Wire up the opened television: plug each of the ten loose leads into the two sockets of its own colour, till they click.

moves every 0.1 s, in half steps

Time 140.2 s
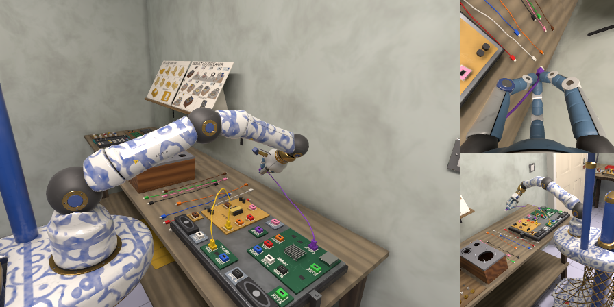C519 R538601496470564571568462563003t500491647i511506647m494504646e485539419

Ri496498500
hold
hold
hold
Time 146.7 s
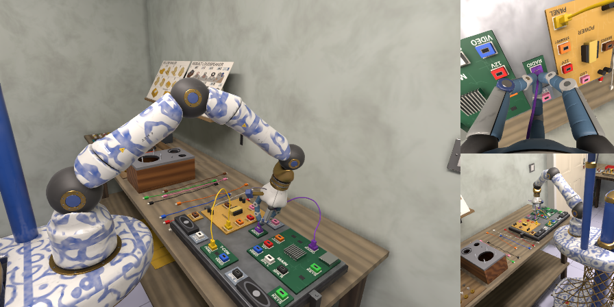C519 R531622436475595518519486597001t500491647i509505647m494504646e478520410

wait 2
R502498501
R501500503
hold
R500504500
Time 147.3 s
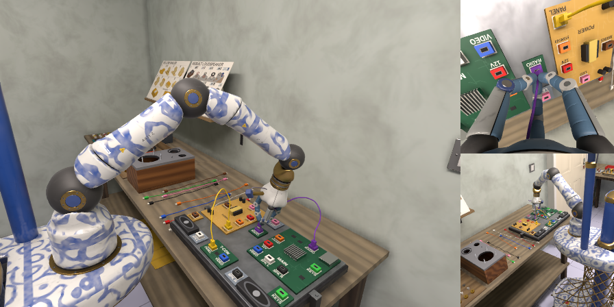C519 R531622437475595518519486597001t500491647i509505647m494504646e478520410

R500504500
hold
R500502500
R500502500
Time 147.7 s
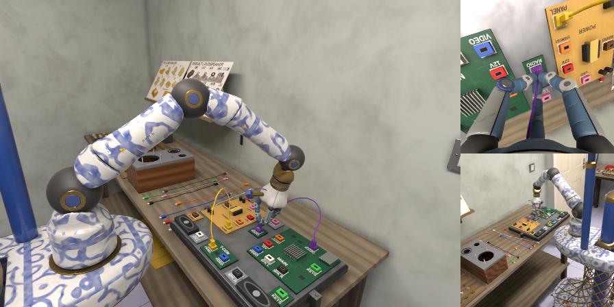C519 R531622437475595518519486597001t500491647i509505647m494504646e478520410

R500502500500502500500
R501502496500516500500
R501502492500530500500i497499499
R499500491500536500500i496498498
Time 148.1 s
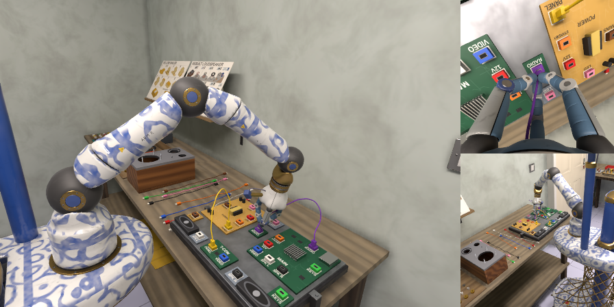C519 R531623436479595522533486593001t500491647i509505647m494504646e478519409

R500500494500536500500i494497497
R499500497500530500500i492496496
R498500499498520499500i490496496
R496498505490508492500i489495495
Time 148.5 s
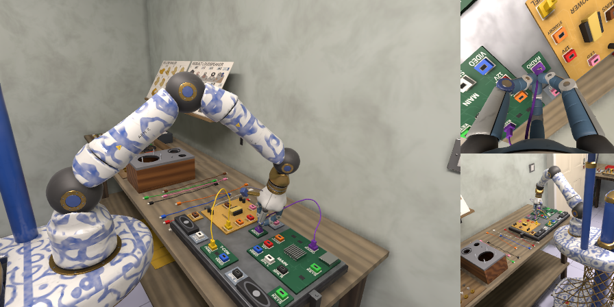C519 R531623435483595525550487585001t500491647i508505647m493503646e476516409

R492500510481498487500i489495494
R489502513478494485500i489495493
R491502514476494485500
R491502514476494485500i490495493
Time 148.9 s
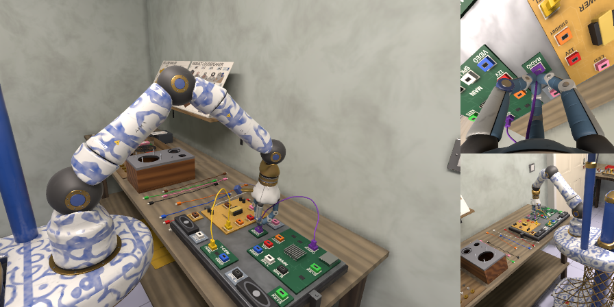C519 R529623437495600508546496588001t500490647i506504647m492503646e469513416

R493502512478494485500i491496493
R495504509486496491500i492496493
hold
Ri493496495
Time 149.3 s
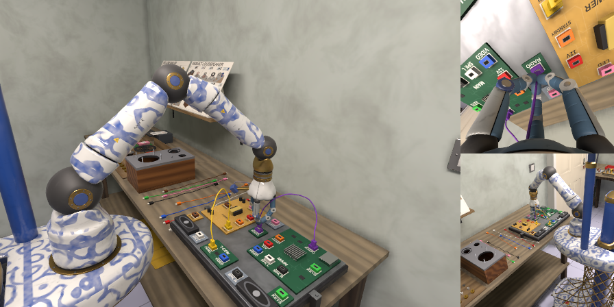C519 R529623439500600500544500590001t500491647i506504645m492503646e465512421

Ri493495497
R500502500i494495498
hold
Ri495495499
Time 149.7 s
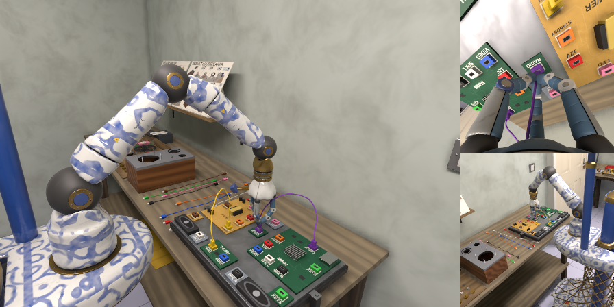C519 R529622438500600500544500590001t500490648i506503646m493503646e465512421

Ri496496499
Ri497497500
Ri498499499
Ri499501499
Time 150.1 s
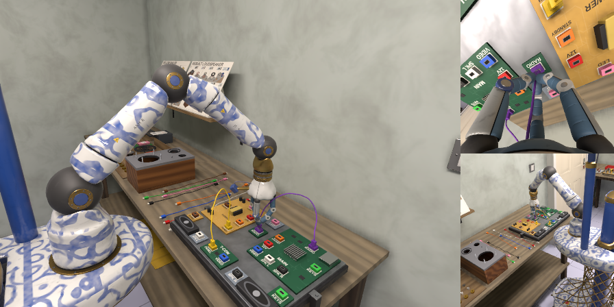C519 R529622438500600500544500590001t500489648i506502647m493503646e465512421

Ri500503498
R499504502i501504498
Ri501502499
R499504504i500499500
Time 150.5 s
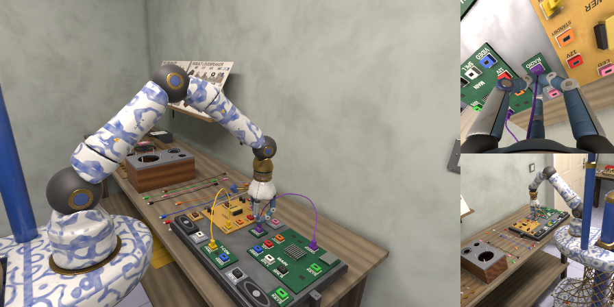C519 R529623439500600500544500590002t500491647i508506646m494504646e465513421

R499508502
R499510502
R497512501m501498500
R497516501i499499500m501497499
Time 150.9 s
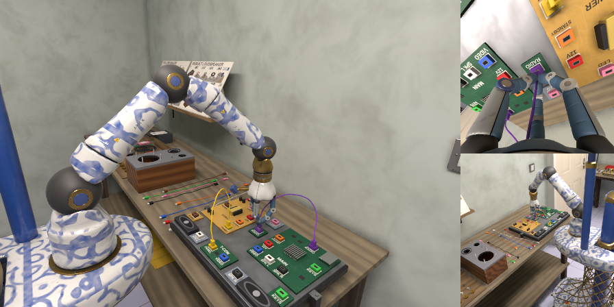C519 R529623439501600500544500590001t500491647i508505646m494504645e465513421

R497520501m502495499
R497522501m502494499
R498520499i498500500m502493500
Rt500503499m502493500
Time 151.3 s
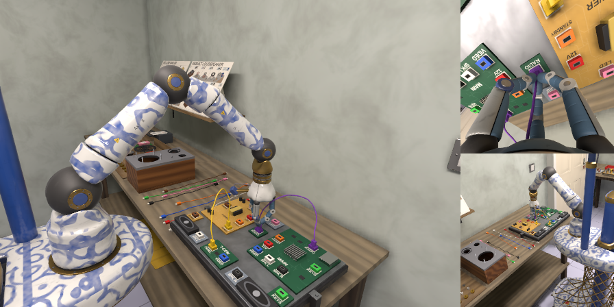C519 R529624439501600500544500590001t500490647i509504647m495503645e465513422

R498520499t500504499i496500500
Rt500506498m501495500
Rt500508497i497501499
Rt500510496i496501498
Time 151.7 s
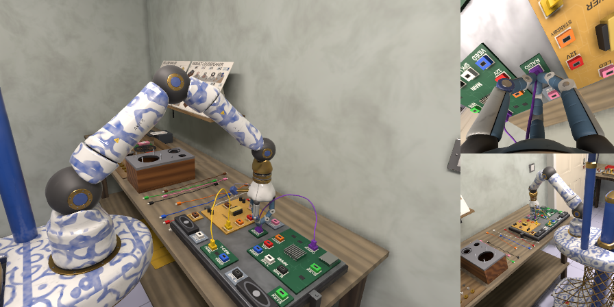C519 R529624439501600500544500590000t500491648i508504647m495503645e465513422

R498518499t500511495
R500512500t500512494i495501497
R500504500t500512493i497500499m501495500
R500498500t500513492i498499499
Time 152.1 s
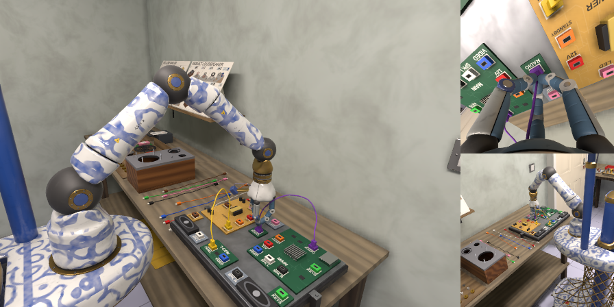C519 R529624439500600500544500590000t500492647i507506647m496504646e465513422

R501496503t500512492i499498500
R501496503t500505497i500498500
Rt500502499
Rt500502499
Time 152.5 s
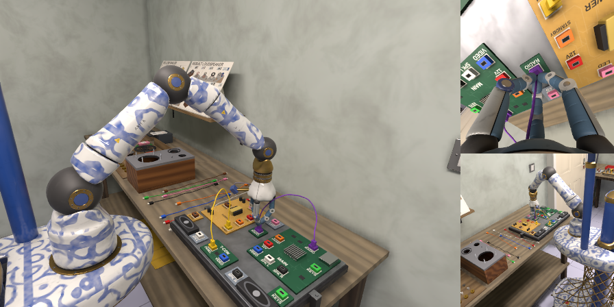C519 R529624439500600500544500590001t500490648i509504648m495502646e465513422

Rt500502499
hold
hold
Rt500497499i504503500m495500500
Rt500494499m495503500
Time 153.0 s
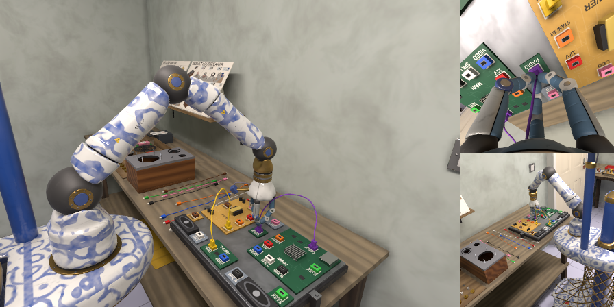C519 R529624439500600500544500590004t500488647i510505647m493502647e465513422

Ri504503500
Rt500494499i505503500m496504500
Rt500494499i505503500m496504500
Rt500494499m496504500
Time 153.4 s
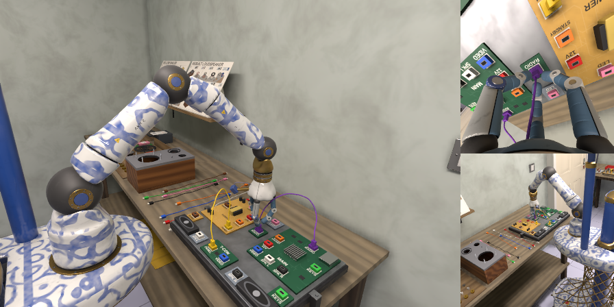C519 R529623439500600500544500590018t500480646i515509647m488506646e465513422

Rt500492499i505503499m496503499
Rt500490500i505503499m495503499
Rt500489501m495503499
Rt500488501i506503500m494503500
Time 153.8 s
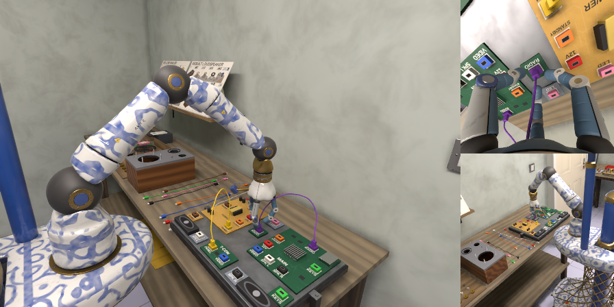C519 R529624439500600500544500590033t500468646i520511646m483510645e465513422

Rt500491500i506504500m493504500
Rt500494500i507504500m493504501
R500496500t500498500i501501500m499501500
R500480500t500499500i501501500m498501500
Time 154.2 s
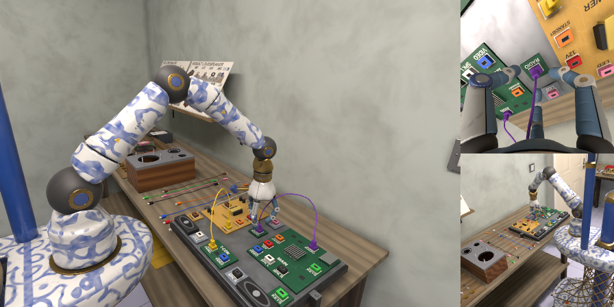C519 R529623439500600500544500590047t500461647i526515646m478513646e465513422

R501462498i501501500m498501500e484486498
R501444498m498501500
R497430501
R497416501i501501500m498501500
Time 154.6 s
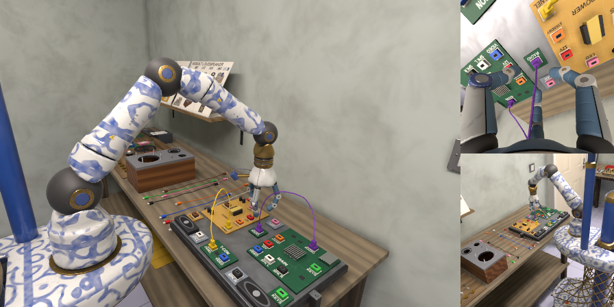C519 R529609439500600500544500590049t500461646i527516646m476514646e460508420

R492406505
R470412525499502502500i501500500
R445428546499506502500m498501500
R426458564500508500500
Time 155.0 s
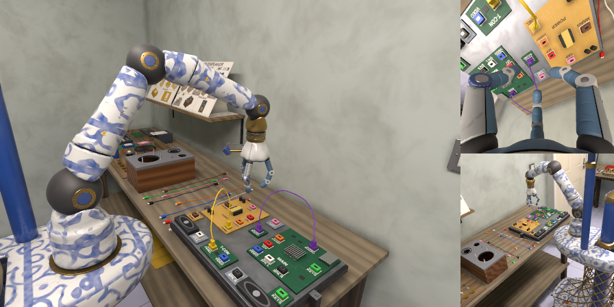C519 R520592446500600500547500588051t500461646i528516646m474515646e451501417

R412486572501512503500
R408500577501514503500
R408500577501514503500
R408500577503514503500
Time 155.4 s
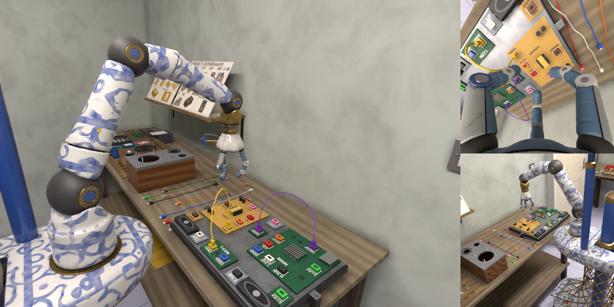C519 R502591461500600500555500584052t500461646i528516646m473516646e440497418

R408500577503514503500e458496517
R408500577501516503500
R408500577501516503500
R408500577503514503500
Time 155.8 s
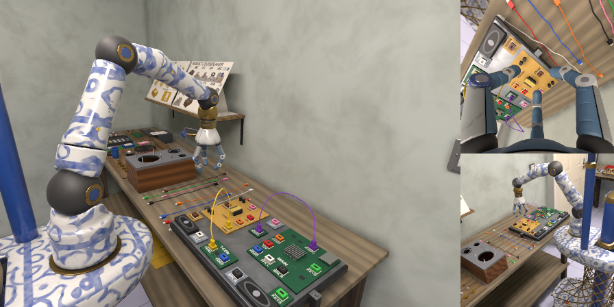C519 R479591480498600502565500576052t500461646i528516646m473516646e431497422

R408500577503514503500
R408500577501514503500
R408500577501514503500
R408500577504516501500
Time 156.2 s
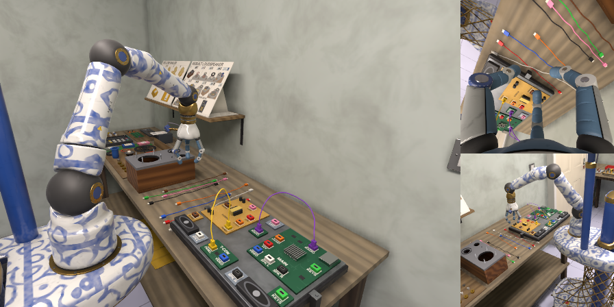C519 R459591497498600503573500568052t500461646i528516646m473516646e425499428

R408500577504514501500
R408500577503512503500e465522538
R411506574501512503500e463528542
R427538561501508503500
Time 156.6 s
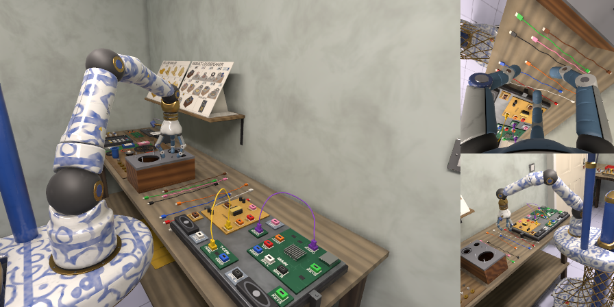C519 R439593513497600504579500561052t500461646i528516646m473516646e417504436

R446574544
R474598525502502501500
R493608508
R500604500
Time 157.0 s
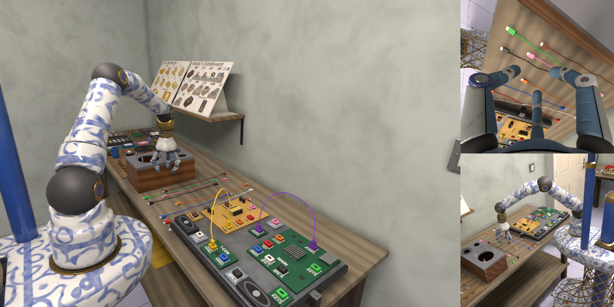C519 R433615518497600504580500560052t500461646i528516646m473516646e415512446

R503594497
R501578498
R501564498
R503550499
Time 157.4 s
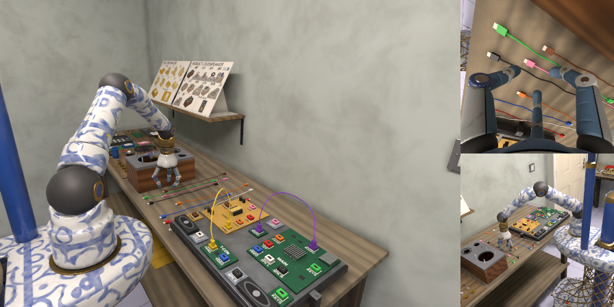C519 R433631518497600504580500560052t500461646i528516646m473516646e416520452

R502536501
R500518500
hold
hold
R500500500
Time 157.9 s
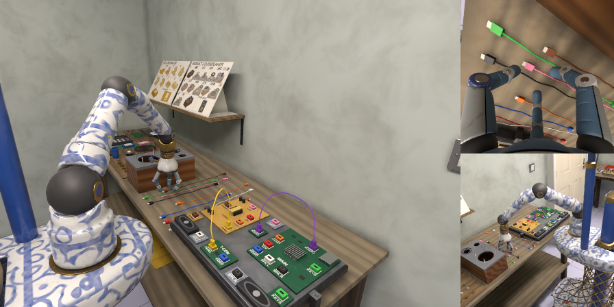C519 R433635518497600504580500560052t500461646i528516646m473516646e416522453

Ri499500500m501500500
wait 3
Rm501499500
hold
hold
Ri499499500
hold
hold
R502510501i495497501m505497501
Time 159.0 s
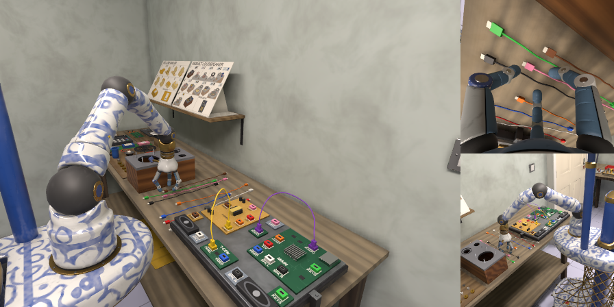C519 R433635518497600505580500560049t500461646i526515646m475515646e416522453

R503520503
R502524505i495497501m505497501
R501524504i495497501m505497501
R501524503i495497501m505497501
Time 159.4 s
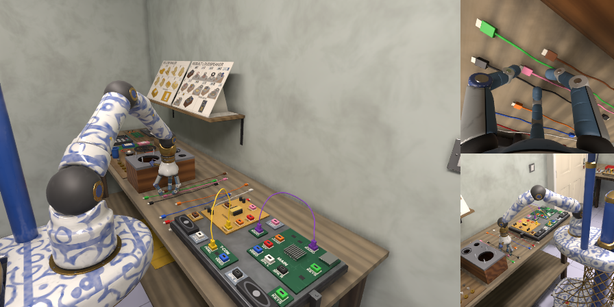C519 R434641519497600504580500560041t500461646i520512648m481511647e417525456

R502520501i495497501m505497501
R500514500i494497500m505497500
R500508500i493496499m506496499
R500504500i492496498m506496499
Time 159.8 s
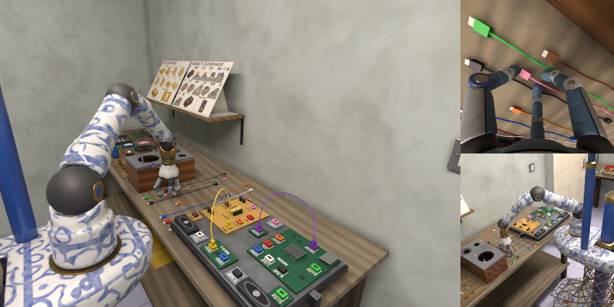C519 R434643519497600504580500560031t500460646i513508648m487508647e417527457

Rt500501501i492495498m505497500
Ri493496498m505497500
Rm505497500
Rt500501500m507497499
